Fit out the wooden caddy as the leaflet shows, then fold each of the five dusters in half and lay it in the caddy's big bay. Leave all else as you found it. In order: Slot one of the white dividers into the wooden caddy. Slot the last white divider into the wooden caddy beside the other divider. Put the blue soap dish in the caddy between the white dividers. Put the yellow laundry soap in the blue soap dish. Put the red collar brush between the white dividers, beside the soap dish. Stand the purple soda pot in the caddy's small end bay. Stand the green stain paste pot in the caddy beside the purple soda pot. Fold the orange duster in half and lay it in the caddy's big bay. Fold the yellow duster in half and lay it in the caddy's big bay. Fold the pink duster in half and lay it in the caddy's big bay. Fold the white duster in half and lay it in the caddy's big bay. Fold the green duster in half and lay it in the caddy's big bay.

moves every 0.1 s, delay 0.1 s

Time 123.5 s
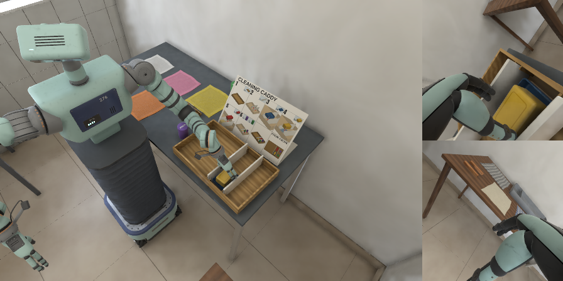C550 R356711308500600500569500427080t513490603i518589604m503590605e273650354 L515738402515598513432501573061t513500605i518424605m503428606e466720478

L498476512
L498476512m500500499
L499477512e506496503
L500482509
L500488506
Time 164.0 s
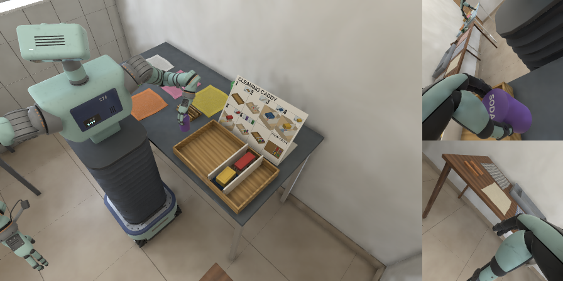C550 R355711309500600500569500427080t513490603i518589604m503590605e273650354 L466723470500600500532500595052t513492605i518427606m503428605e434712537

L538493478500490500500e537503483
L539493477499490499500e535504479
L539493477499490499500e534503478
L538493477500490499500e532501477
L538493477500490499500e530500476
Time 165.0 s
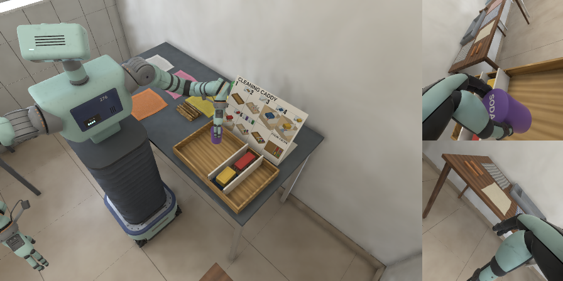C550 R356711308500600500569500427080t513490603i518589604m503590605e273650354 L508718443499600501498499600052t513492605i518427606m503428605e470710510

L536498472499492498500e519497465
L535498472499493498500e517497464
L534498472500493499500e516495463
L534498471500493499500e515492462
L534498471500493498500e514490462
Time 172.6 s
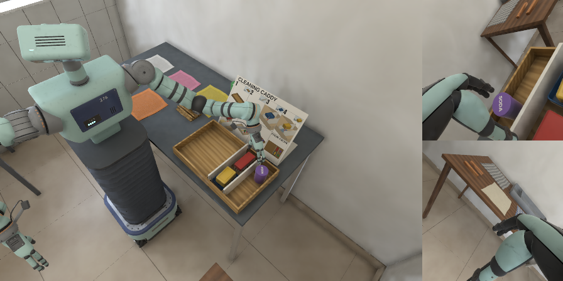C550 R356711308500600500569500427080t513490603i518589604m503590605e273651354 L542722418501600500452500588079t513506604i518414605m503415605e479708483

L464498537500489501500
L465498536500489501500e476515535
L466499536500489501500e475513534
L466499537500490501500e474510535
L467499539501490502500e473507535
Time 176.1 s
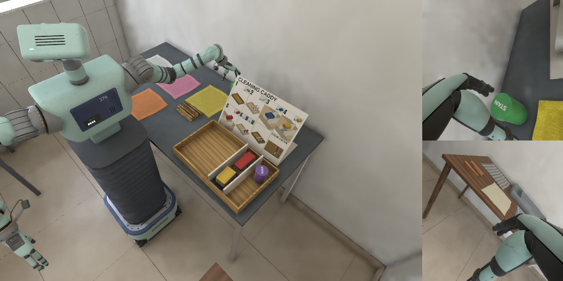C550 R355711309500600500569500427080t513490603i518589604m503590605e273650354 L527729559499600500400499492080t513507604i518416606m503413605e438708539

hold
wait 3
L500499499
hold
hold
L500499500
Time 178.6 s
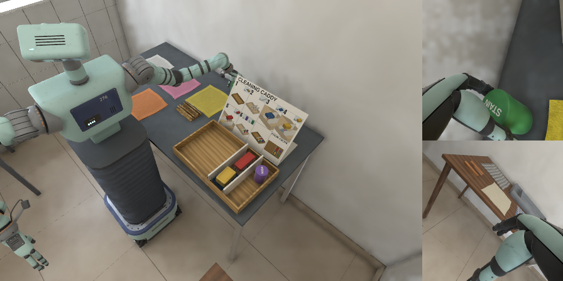C550 R355711309500600500569500427080t513490603i518589604m503590605e273650354 L536744563500600500400500492080t513507604i518416606m503413605e447709534

hold
Lt500496501i500499500m500502500
Lt500494501i500502500m500505500
Lt500494500
Lm500505500
Lt500498499i500502499m500505500
Lt500496500i500503500m500505500
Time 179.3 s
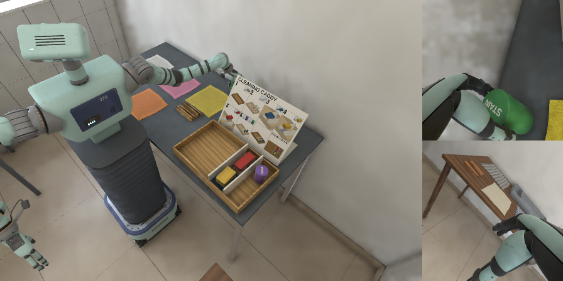C550 R355711309500600500569500427080t513490603i518589604m503590605e273650354 L536744563500600500400500492069t513501604i518419606m503420605e447709534

Lt500495500m500505500
Lt500494500i500504500m500505500
Lt500495500m500505500
Lt499500500m500505500
Lt500501500i500503500m500505500
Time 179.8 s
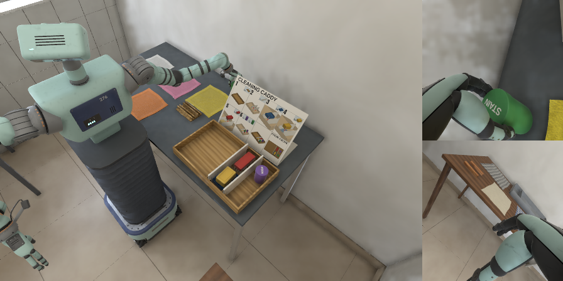C550 R355711309500600500569500427080t513490603i518589604m503590605e273650354 L536744563500600500400500492057t513496604i518424606m503427605e447709534

Li500503500m500505500
Li500504500m500505500
Li500503500m501500500
Li500504500m500499500
Li500504500
Lt500498500i500499500m500501500
Lt500487500i500506500m500505499
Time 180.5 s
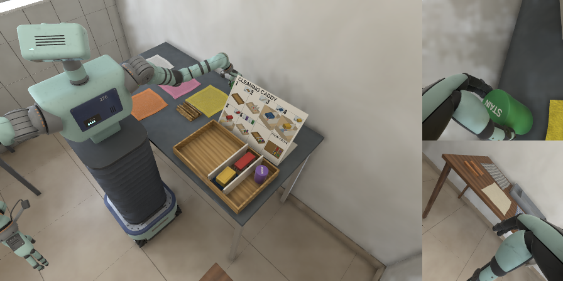C550 R355711309500600500569500427080t513490603i518589604m503590605e273650354 L536744563500600500400500492056t513497604i518429606m503429606e447709534

Lt501475498i500513499m500509499
Lt502468495i499520497m500511498
hold
Lt502468494i499521496m501512497
hold
Li500520497
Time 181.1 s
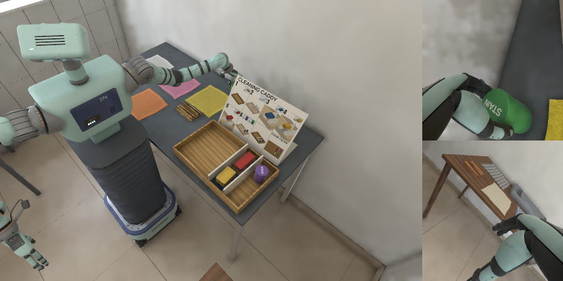C550 R355711309500600500569500427080t513490603i518589604m503590605e273650354 L536744563499600500400499492051t513494605i517430605m503431605e447709534

hold
hold
L499494500
L499489500
L499484500
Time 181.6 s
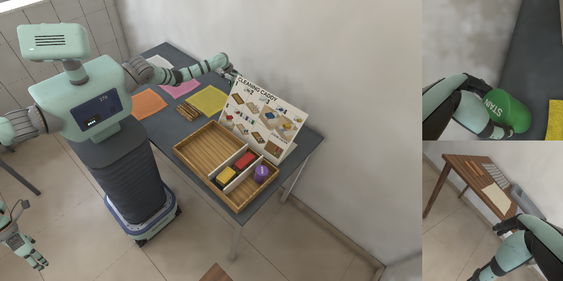C550 R356711309500600500569500427080t513490603i518589604m503590605e273650354 L536743563500600500400500492050t513494605i518431605m504431605e447708535

L497479499
L493475497
L487476495500501500500
L479481490499502500500
L471486486499503500500
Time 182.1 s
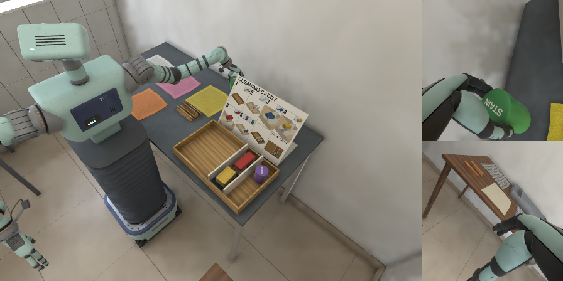C550 R356711309500600500569500427080t513490603i518589604m503590605e273650354 L532732561500600501400500493050t513494605i518431605m504431605e441707538

L464489483500504500500
L460491481499505500500e464510500
L459492480499505500500
L460492478499505501500
L462492474499506501500
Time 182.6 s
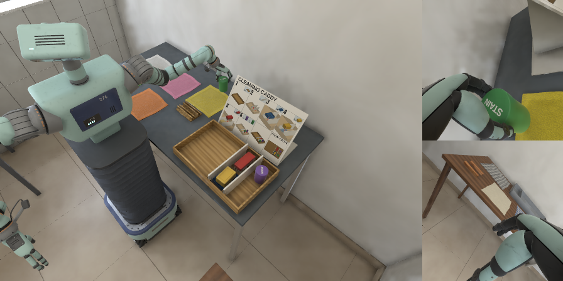C550 R355711309500600500569500427080t513490603i518589604m503590605e273650354 L512727551501600501400501500050t513494605i518431605m504431605e421712539

L465492470499507501500e468503497
L470493466499509501500
L475494462499510501500
L479494459499510501500e483501496
L483494457499510501500
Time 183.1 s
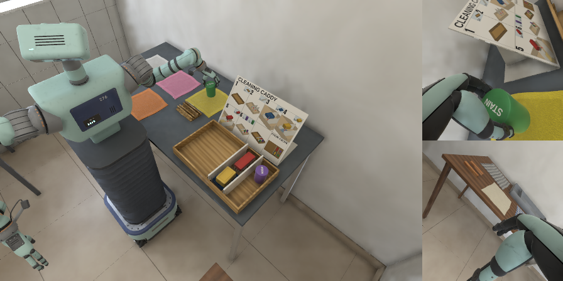C550 R355711309500600500569500427080t513490603i518589604m503590605e273650354 L494724533501600501401500516050t513494605i518431605m504431605e407713537

L486495455499510501500
L489495455499511500500t504468494m500511498
L493495455499511500500e507503498
L497495455499511501500e515504499
L501496460499510501500
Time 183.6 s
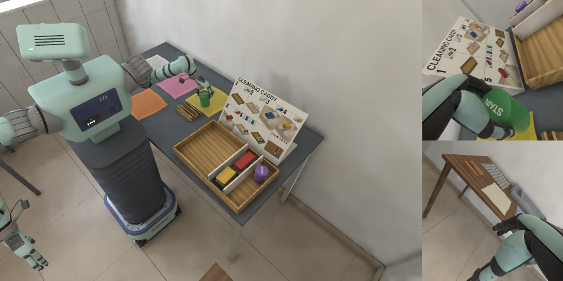C550 R355711309500600500569500427080t513490603i518589604m503590605e273650354 L488721508501600501406500534050t514494605i518431605m503432605e408714536

L504495466499508500500e516470530
L506495468499507499500e522420563
L506497464499509500500e541406557
L507498457498511501500e552447523
L510497454498510501500t501468494m500510498
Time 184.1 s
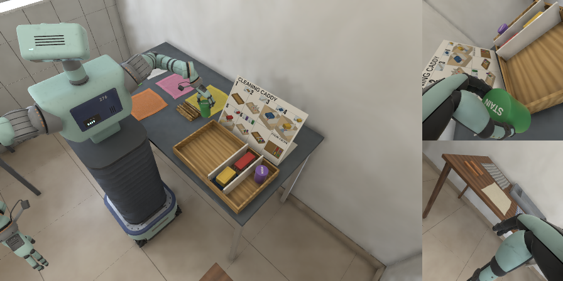C550 R355711309500600500569500427080t513490603i518589604m503590605e273650354 L490720488500600502413499550050t515494605i518431605m503432605e427685555

L512496454499510500500
L512496454499511499500
L511495454499511500500
L511495455499510500500
L512495455499510499500e547495472
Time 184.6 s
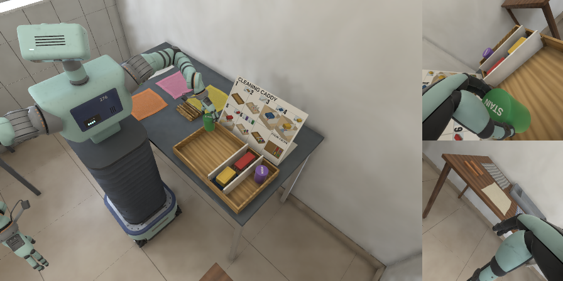C550 R356711309500600500569500427080t513490603i518589604m503590605e273650354 L496719462500600501425499566050t514494605i518431605m503432605e457682546

L514495456499510500500e543497469
L515495456499510500500e540498466
L517496456499510500500t500468494e535502466
L518496457499509499500e530508462
L519496457499509499500e526512461
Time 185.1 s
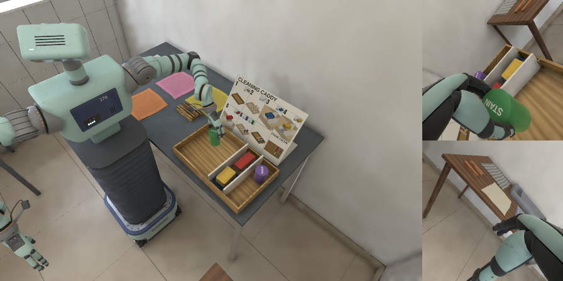C550 R356711308500600500569500427080t513490603i518589604m503590605e273650354 L504718438500600501438499578050t513494605i518431605m503432605e478682526

L520497458499509500500e522515459
L521497459499509500500
L521497459498508499500
L521497459498508499500
L522497459499509499500
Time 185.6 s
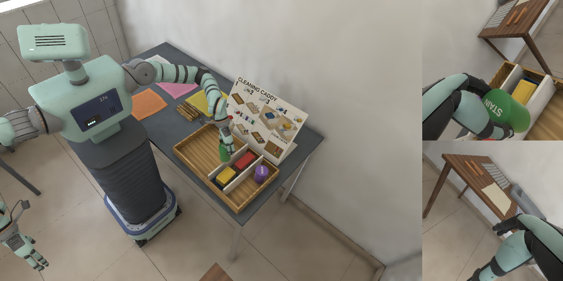C550 R356711308500600500569500427080t513490603i518589604m503590605e273650354 L515718415499600501451499587050t512494605i518431605m503432605e488688503

L522498459499509499500
L521498459499508499500
L520497461499507499500
L519498464499507499500
L516500469499507499500
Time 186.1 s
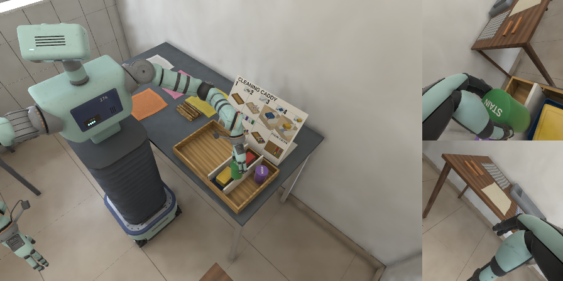C550 R356711308500600500569500427080t513490603i518589604m503590605e273651354 L527718392499600501466499594050t512494605i518431605m503432605e491689477

L513502475499505499500
L509510484499503499500t503469494m501510498
L504517493
L501521498
L500522500
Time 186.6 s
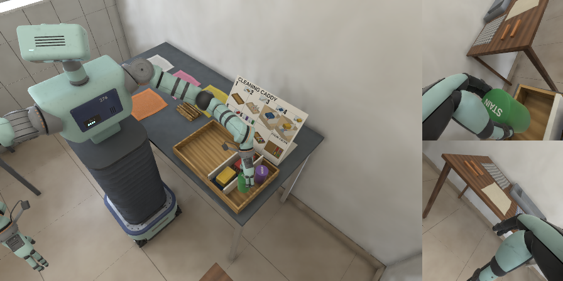C550 R355711308500600500569500427080t513490603i518589604m503590605e273651354 L532725382499600500472500596050t513494605i518431605m504432605e489690467

L500520501
L499517501
L499513501
L499508501
L500503501
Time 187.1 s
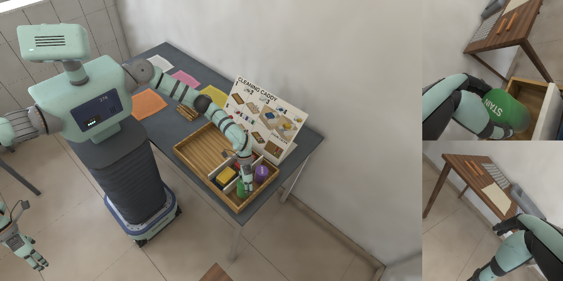C550 R356711308500600500569500427080t513490603i518589604m503590605e273651354 L532736382500600500472500596050t513494605i518431605m504432605e487694466

hold
hold
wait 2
L499497502
L499497503
hold
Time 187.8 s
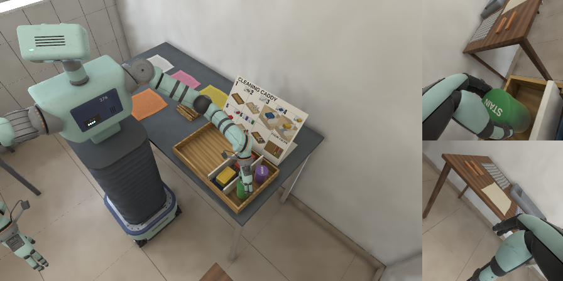C550 R356711308500600500569500427080t513490603i518589604m503590605e273651354 L532736382500600500472500596050t513494605i518431605m504432605e487694466

hold
hold
L499502501t504469494
L499506501
L500508501
L500509501
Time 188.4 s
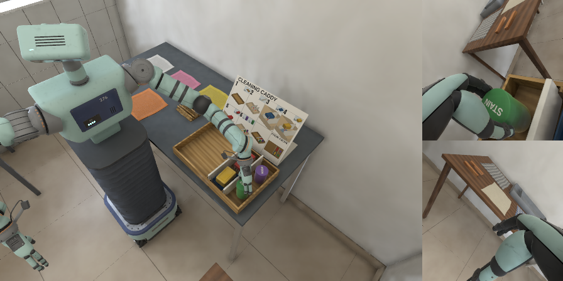C550 R355711308500600500569500427080t513490603i518589604m503590605e273651354 L532739383500600500472500596050t514494605i518431605m504432605e487695466

L499508501
L499506501
hold
hold
Lt501469494
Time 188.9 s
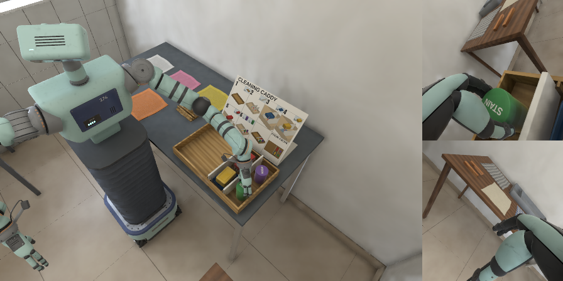C550 R355711308500600500569500427080t513490603i518589604m503590605e273651354 L532742383500600500472500596050t515494605i518430605m504432605e486696465

L500500501
Lt500476497i499515498m500508499
Lt500492500i499505500m500503500
Lt501501500i500499500m500499500
Lt501501500i500499500m500499500
Lt501501500i500498500m500498500
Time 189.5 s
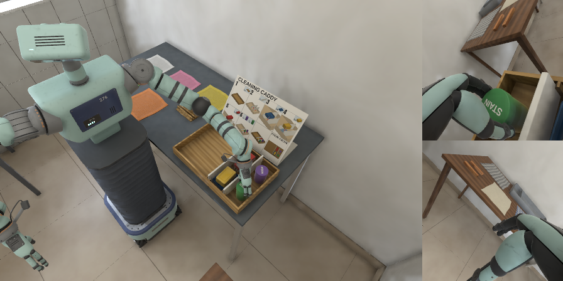C550 R355711308500600500569500427080t513490603i518589604m503590605e273651354 L532742382500600500472500596053t514496605i518429605m503431606e486696465

Lt500502500i500498500m500498500
Lt500505500i500495500m500493500
Lt499506500i500492500m500490500
Lt499504500i500494500m500492500
Lt499501500
